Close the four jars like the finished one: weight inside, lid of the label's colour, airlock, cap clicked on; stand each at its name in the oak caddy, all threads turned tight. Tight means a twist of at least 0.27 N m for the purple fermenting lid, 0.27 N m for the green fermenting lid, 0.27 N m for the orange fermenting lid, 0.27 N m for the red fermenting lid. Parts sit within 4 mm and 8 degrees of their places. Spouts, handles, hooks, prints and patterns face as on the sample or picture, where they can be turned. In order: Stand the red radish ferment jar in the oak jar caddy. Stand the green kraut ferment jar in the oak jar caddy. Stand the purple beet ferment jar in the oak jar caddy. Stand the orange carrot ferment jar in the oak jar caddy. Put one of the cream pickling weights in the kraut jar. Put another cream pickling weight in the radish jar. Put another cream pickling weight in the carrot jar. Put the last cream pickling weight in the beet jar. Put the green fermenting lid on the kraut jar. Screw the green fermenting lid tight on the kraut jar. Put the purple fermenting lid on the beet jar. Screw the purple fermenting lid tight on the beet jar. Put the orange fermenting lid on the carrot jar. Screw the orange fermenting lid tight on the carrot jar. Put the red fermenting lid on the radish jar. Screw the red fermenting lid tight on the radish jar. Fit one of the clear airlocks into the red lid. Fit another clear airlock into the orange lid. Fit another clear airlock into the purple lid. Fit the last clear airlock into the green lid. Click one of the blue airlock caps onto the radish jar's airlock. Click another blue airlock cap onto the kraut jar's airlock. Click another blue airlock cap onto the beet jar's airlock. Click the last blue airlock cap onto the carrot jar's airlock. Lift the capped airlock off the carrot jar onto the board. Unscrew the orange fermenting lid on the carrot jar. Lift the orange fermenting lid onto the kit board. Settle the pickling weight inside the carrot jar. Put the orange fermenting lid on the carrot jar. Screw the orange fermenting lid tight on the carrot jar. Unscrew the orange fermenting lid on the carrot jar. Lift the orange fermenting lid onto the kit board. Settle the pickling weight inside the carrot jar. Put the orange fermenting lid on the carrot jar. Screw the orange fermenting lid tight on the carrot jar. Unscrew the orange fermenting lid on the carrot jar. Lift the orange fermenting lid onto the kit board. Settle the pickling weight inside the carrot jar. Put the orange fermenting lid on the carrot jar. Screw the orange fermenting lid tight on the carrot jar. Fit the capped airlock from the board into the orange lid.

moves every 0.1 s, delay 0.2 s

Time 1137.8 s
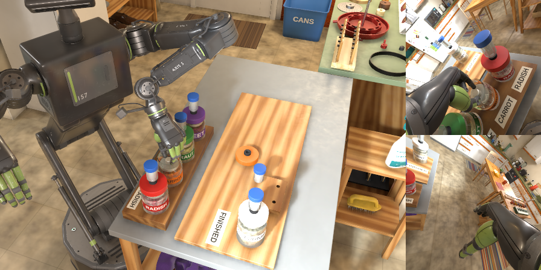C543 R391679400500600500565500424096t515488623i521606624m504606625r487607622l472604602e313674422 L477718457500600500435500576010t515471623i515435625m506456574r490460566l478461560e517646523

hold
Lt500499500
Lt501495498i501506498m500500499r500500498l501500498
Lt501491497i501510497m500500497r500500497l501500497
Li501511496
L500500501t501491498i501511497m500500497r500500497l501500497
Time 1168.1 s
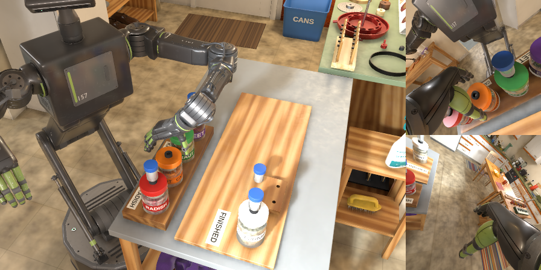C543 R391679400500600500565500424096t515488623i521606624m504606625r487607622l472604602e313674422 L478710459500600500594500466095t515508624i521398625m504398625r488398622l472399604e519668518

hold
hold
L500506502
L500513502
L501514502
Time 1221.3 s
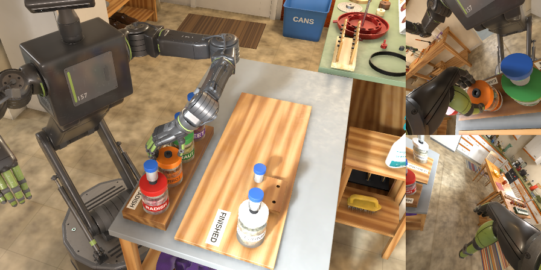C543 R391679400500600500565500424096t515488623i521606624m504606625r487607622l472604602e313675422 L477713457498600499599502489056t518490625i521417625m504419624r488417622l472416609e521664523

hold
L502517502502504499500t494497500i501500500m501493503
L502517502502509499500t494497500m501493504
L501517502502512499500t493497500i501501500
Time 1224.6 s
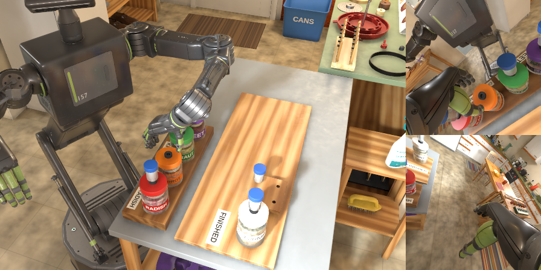C543 R391679400500600500565500424096t515488623i521606624m504606625r487607622l472604602e313674422 L477704457500600500590500456063t515492624i520414626m504414626r488414622l473412610e515659514

hold
Lt500503501i501496501m500498500r500504499
Lt500510500i502488500m501492500r500520492l501514501
Lt500516499i503483499m502485500r501541472l505537490
Lt501516498i502485498m502483500r502538455l506546468
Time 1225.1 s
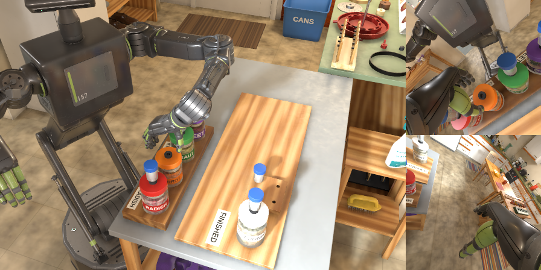C543 R391679400500600500565500424096t515488623i521606624m504606625r487607622l472604602e313674422 L477704457500600500590500456071t514496625i521409626m504411626r488422620l473416610e515659514

Lr501521456l504531452
Lm501494499r501505475l501510463
Lr501501491
Lr501500498l501500497
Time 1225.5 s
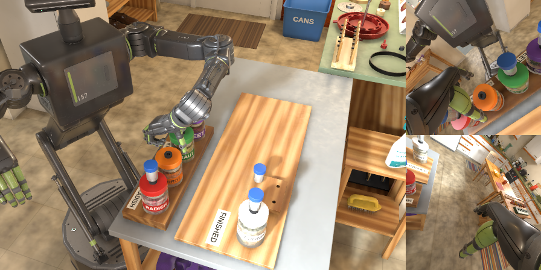C543 R391679400500600500565500424096t515488623i521606624m504606625r487607622l472604602e313674422 L477704457500600500590500456096t515511623i523395624m506395626r489460572l479463570e515659513

Lr500500498l501500498
hold
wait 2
L501488502500499500500t500484501i500512501m500512500
L503478502500497500500m500513500
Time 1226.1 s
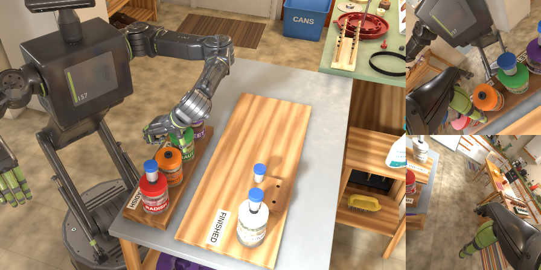C543 R391679400500600500565500424096t515488623i521606624m504606625r487607622l472604602e313674422 L477704457500600500590500456096t515512623i523395625m507394625r490460566l479461560e515659514

L509481501500491500500t500486500i500512500m500512500
L515491501500485500500t499488500i500510499m500512500
L522500501500478500500t500492500i500511500m500512500e510498519
L527505500500472500500t500490500i500502500m500503500r500500499
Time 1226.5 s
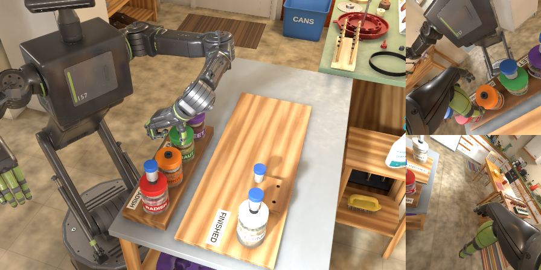C543 R391679400500600500565500424096t515488623i521606624m504606625r487607622l472604602e313674422 L479698457500600500594500465072t515495624i523409626m506407625r490460566l479461560e516657515

L530506500499469500500t501476497i500508500m500509499r500500497l500500498
L531507500499468500500t500495500i500503500m500503500r500500499l500500499
L531507500500467500500t501486498i500512499m500512499r500499498l500499498e510501530
L531507500500467500500t499513501i500499500m500499501r500500502l500500501e508499529
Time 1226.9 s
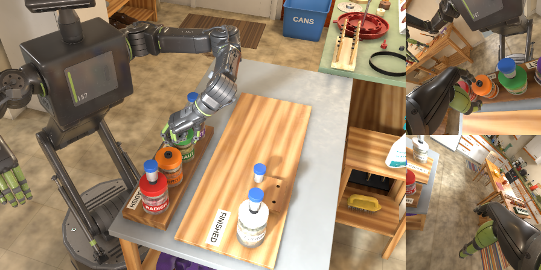C543 R391679400500600500565500424096t515488623i521606624m504606625r487607622l472604602e313674422 L491700456500600500600500506042t515476623i523419625m506419625r490460565l479461559e521658525

L531506500499467500500e507500529
L532506500499466500500e506501528
L532506500500467499500t500505500m500498500e504499525
L532506500500467499500e503499521
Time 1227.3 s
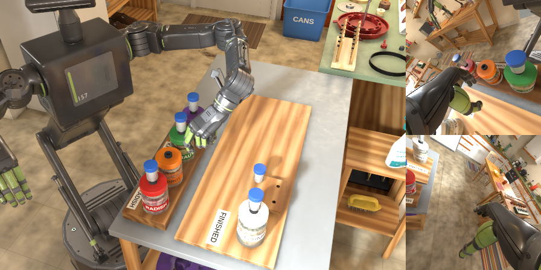C543 R391679400500600500565500424096t515488623i521606624m504606625r487607622l472604602e313674422 L505703456500600500585500553050t515485624i523420625m506420626r490460566l479461559e525658538

L532506500500467500500e501496521
L532507500499467500500
L531507499499467500500
L531506499500467500500
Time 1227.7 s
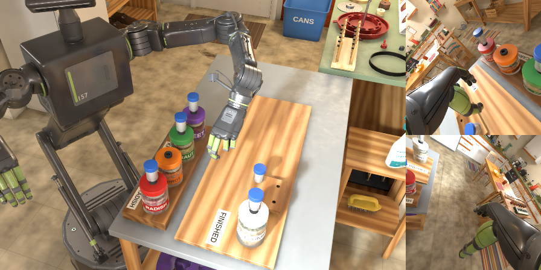C543 R391679400500600500565500424096t515488623i521606624m504606625r487607622l472604602e313674422 L519707455500600500549500587054t515487624i523419625m506419626r490460566l479461560e526657548

L531506500500467499500
L531506500500466499500e498489504
L531506500500466500500e497486499
L530506499499468500500
